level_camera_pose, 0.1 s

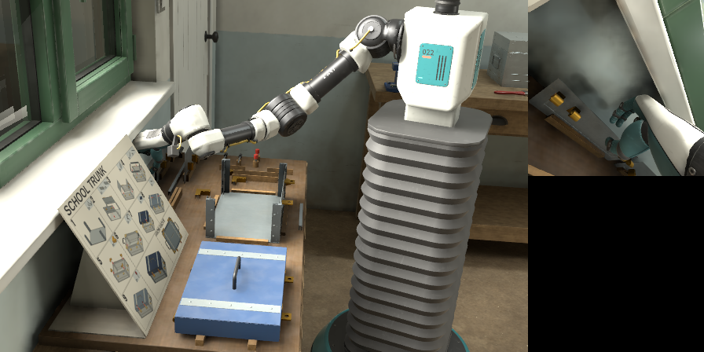R -302 629 1548, -19 91 36, -97 -23 7, 26, tips 15 25 124, 23 66 125, 6 67 125, -10 40 66, -22 39 60. Base. Camera 765, 2 38 92, 100 -4 0
R425657637481591536403477507026t500500500i500500500m500500500r500500500l500500500 B500500500

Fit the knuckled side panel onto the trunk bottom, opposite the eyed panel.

R423661637491593536401488507021t500503500i500499500m500498500
